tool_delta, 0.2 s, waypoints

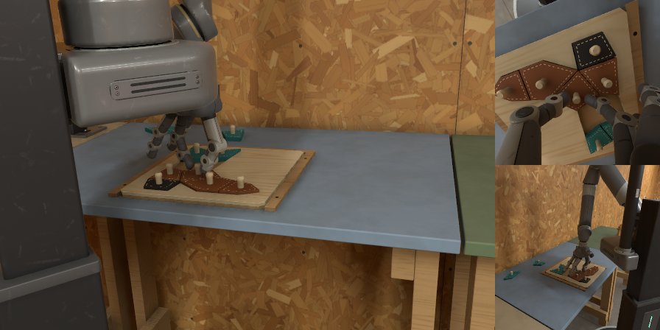R -119 322 1016, -4 100 3, -75 -5 66, 25, tips 0 -25 175, 30 110 168, 0 23 177, -30 114 166. Base. Camera 366, -1 31 95, 100 5 0

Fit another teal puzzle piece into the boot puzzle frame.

R500500485500500500517t500491501i500513490m500509501r500505496
